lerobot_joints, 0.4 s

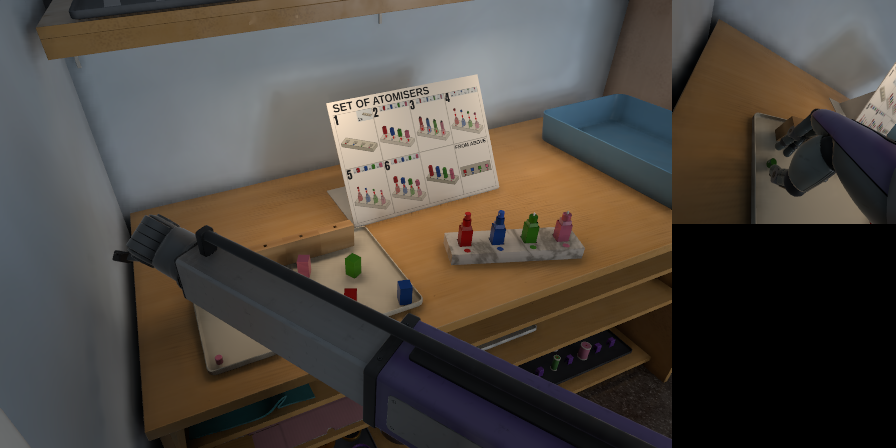R joints -13 92 289 -34 -77 69, 881 91 844, 0 0 -100, 61 -79 0, 21, tips 15 30 122, 24 66 123, 6 65 123, -8 31 78, -18 32 70. Torso joints 522. Base. Camera 170 331 1466, 63 -52 -57, -66 -75 -5
{"j1.pos": -12.7, "j2.pos": 91.7, "j3.pos": 288.9, "j4.pos": -34.3, "j5.pos": -76.7, "j6.pos": 68.9, "grip.pos": 23, "thumb_x.pos": 15.3, "thumb_y.pos": 29.7, "thumb_z.pos": 122.1, "index_x.pos": 23.7, "index_y.pos": 66.1, "index_z.pos": 123.4, "middle_x.pos": 6.4, "middle_y.pos": 65.4, "middle_z.pos": 122.8, "ring_x.pos": -8.2, "ring_y.pos": 31.2, "ring_z.pos": 77.9, "little_x.pos": -18.0, "little_y.pos": 31.8, "little_z.pos": 70.4, "t1.pos": 522.2, "forward.pos": 0.0, "left.pos": 0.0, "turn_left.pos": 0.0}

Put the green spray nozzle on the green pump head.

{"j1.pos": -12.6, "j2.pos": 90.3, "j3.pos": 286.8, "j4.pos": -34.0, "j5.pos": -75.0, "j6.pos": 69.3, "grip.pos": 23, "thumb_x.pos": 15.2, "thumb_y.pos": 30.0, "thumb_z.pos": 122.0, "index_x.pos": 23.7, "index_y.pos": 66.4, "index_z.pos": 123.1, "middle_x.pos": 6.6, "middle_y.pos": 65.5, "middle_z.pos": 122.8, "ring_x.pos": -8.4, "ring_y.pos": 31.4, "ring_z.pos": 76.6, "little_x.pos": -18.1, "little_y.pos": 32.1, "little_z.pos": 71.1, "t1.pos": 522.2, "forward.pos": -0.1, "left.pos": 0.0, "turn_left.pos": 0.0}
